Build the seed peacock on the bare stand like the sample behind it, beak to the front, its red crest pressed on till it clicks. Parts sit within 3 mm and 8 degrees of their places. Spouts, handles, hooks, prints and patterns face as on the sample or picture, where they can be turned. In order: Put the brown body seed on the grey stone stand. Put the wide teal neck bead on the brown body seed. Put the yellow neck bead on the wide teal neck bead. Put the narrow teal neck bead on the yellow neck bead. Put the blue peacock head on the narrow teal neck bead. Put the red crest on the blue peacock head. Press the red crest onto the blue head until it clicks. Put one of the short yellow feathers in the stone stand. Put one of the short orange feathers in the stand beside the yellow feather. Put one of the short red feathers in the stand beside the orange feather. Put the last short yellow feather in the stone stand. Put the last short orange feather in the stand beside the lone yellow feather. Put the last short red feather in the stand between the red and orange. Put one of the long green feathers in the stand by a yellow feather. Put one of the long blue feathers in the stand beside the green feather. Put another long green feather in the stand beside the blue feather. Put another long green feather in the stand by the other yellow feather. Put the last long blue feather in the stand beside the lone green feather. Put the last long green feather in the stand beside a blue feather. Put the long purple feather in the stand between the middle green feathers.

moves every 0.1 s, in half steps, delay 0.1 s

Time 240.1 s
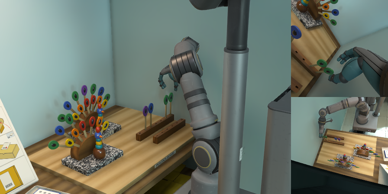C520 R519635642512598517419500559046t513510605i518568606m503569605e528585543

R498500500
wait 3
R500504500t500507500i500495500m500494500
R502512502t500513500i500489500m500489500
R503524505i500488500m500488500
R505536507t500504499i500497499m500499499
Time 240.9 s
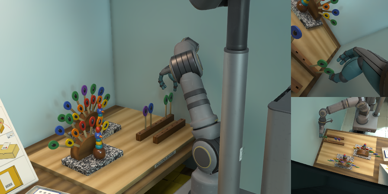C520 R520637642512598517419500559028t513520605i518560606m503560605e528585544

R507542507t500508498i500495499m500497499
R507540507t500500499i500499500m500499500
R503532505t500503500i500496500m500497500
R501524504t500505499i500495499m500497500
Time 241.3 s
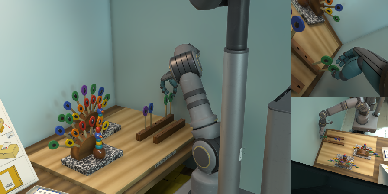C520 R521644643512598517419500559021t513523604i518556605m503558605e528586546

Rt501507499i500494499
Rt500498500i500501500m500501500
R500500500t500500501i500499500m500499500
Rt499495502i500503501
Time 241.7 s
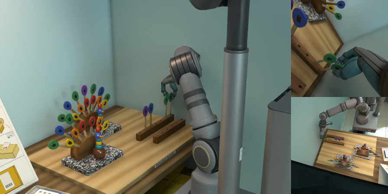C520 R521646643512598517419500559017t513526604i518553605m503556605e528586546

hold
Rt500503500i500498500m500497500
Rt500505500i501497500m500496500
hold
Rt500505500i500497500m500496499
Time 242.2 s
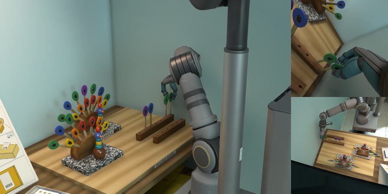C520 R521645643512598517419500559012t513528605i518552605m503552605e528586546

Rt501506499i500496499m500496498
Rt501507499i500496499m500496499
Rt501507499i500496499m500496499
Rt501508498i499496499
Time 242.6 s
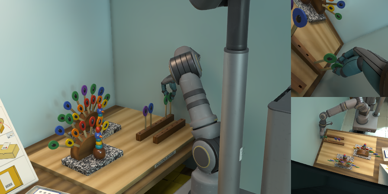C520 R521645643512598517419500559005t513532604i518549605m503549604e528586546

Rt500508498m501496499
Rt500509497m501496498
Rt500509497
Rt499510496
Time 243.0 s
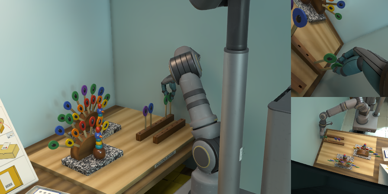C520 R521645643512598517419500559003t513533605i518549605m504549604e528586546

hold
hold
R500494500
R500486500
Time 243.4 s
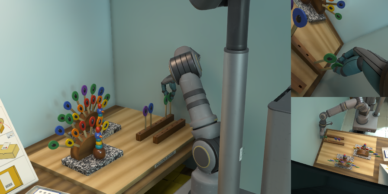C520 R521645643512598517419500559003t513533604i518549605m504549604e528586546

R500474500
R500466500
R500456502
R497454506
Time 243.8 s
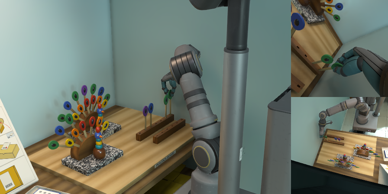C520 R521641643512598517419500559003t513533604i518549605m504549604e528586545

R490464515
R479480521498500502500
R460500523491502507500
R445512516484502512500
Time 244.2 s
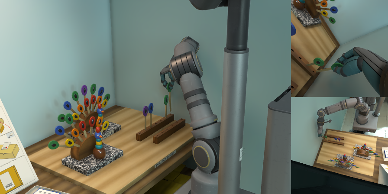C520 R519635646512598516419500559003t513534604i518549605m504549604e527588549

R434514495477502517500e482526524
R428510469473500520500
R427502447468500524500
R429500435466502525500
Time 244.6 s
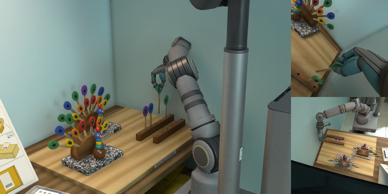C520 R506637643501600501420500560003t513534604i518549605m504549604e525591551

R433498430466502525500
R436498426466502525500
R434498426466500525500
R434502426464500525500
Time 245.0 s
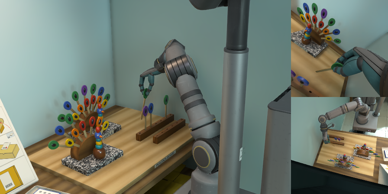C520 R493637630484597480421500561003t513534604i518549605m504549604e525588547

R432506427464502525500
R431510429464502527500e492494483
R429514431466502527500
R429516435466500525500
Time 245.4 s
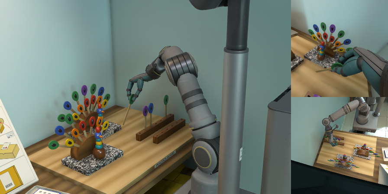C520 R478638614466584457421500562003t513534604i518549605m504549604e523587544

R434518442468500524500
R442518451473502520500
R457514465480502515500
R471510478486500510500
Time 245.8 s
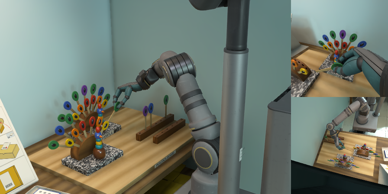C520 R466641604456570444422500562003t513534604i518549605m504549604e522587543

R486506488493500505500
hold
hold
hold
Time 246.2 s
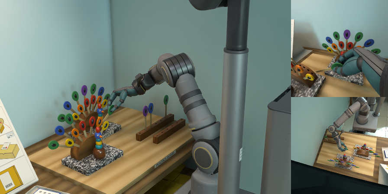C520 R464641603454567442422500562003t513534604i518549605m504549604e522587543

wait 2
R500500500
R501502494500502502500
R501504490
R504504488500504502500
R504504488500504502500
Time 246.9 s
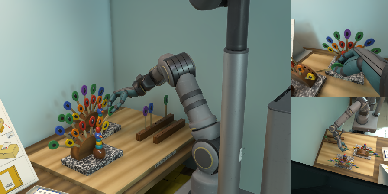C520 R464642601453567443423499563003t513534604i518549605m504549604e523586541

R504502486500504502500
R504502486500504502500
R502502488500504502500
R501504492
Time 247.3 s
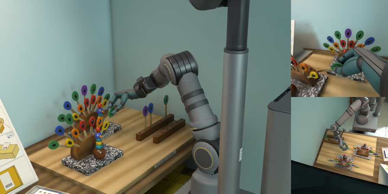C520 R465643599450566444424498565003t513534604i518549605m504549604e524584539

R499504496
R496504497
R496504497
R496502497
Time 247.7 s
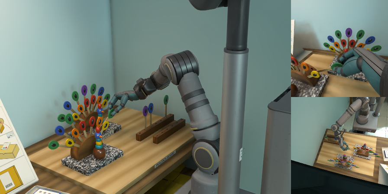C520 R464644598450566444425498566003t513534604i518549605m504549604e524584539

R496502497
hold
R498502500
R498502498
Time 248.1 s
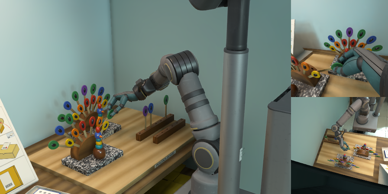C520 R464644597450566444425498566003t513534604i518549605m504549604e524584538

R496504497
R495504495
R493504493
R493504493
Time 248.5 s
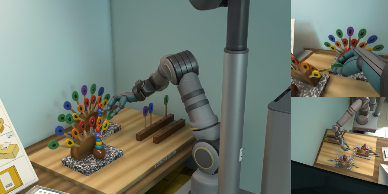C520 R463645597450566444425498566003t513534604i518549605m504549604e524584538

R493504493
R493506493
R491506493
R493506493
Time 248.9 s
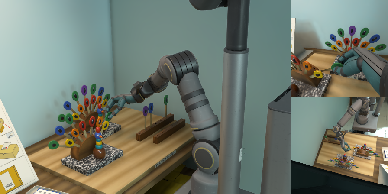C520 R462646595450566444425498566003t513534604i518549605m504549604e524583538

R495504495
R496502497
hold
hold
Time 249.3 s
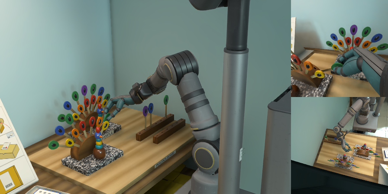C520 R461646594450566444425498566003t513534604i518549605m504549604e524583537

hold
Rt500503499i500498499m500497499
Rt500501500i500499500m500499500
Rt500499500i500501500m500501500
Rt500499500i500502500m500502500
Rt500498500i500503500m500503500
